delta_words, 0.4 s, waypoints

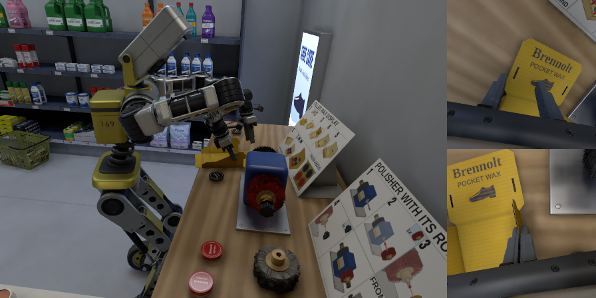R 68 546 1027, 45 89 5, 10 0 -99, 1. L 150 525 1179, 20 97 -14, 28 -19 -94, 46. Base. Camera 600, 2 44 90, 100 -4 0

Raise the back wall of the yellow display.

R left 1 up 3 tipright 1 close 1 L right 35 down 8 away 3 ccw 15 tipleft 10 open 64
